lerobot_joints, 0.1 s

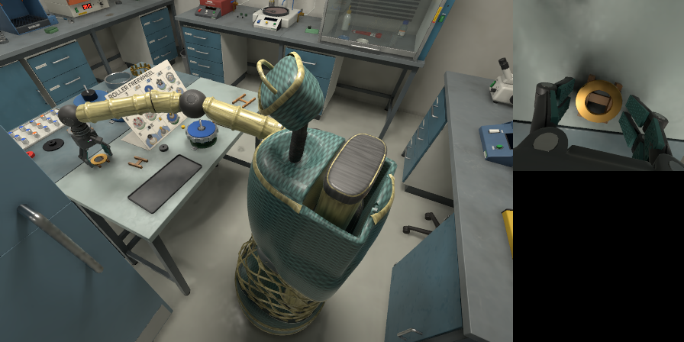R joints 106 -17 61 35 -54 -85 45, 900 284 28, 0 0 -100, -1 100 0, 83. Torso joints 464. Base. Camera -163 536 837, 38 -56 -74, -82 -57 2
{"j1.pos": 106.1, "j2.pos": -16.7, "j3.pos": 61.2, "j4.pos": 35.0, "j5.pos": -53.6, "j6.pos": -84.8, "j7.pos": 45.3, "grip.pos": 74, "t1.pos": 463.5, "forward.pos": 0.0, "left.pos": 0.0, "turn_left.pos": 0.0}

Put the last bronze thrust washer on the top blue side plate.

{"j1.pos": 105.8, "j2.pos": -16.5, "j3.pos": 61.9, "j4.pos": 35.0, "j5.pos": -54.5, "j6.pos": -85.0, "j7.pos": 45.5, "grip.pos": 53, "t1.pos": 464.3, "forward.pos": 0.0, "left.pos": 0.0, "turn_left.pos": 0.0}
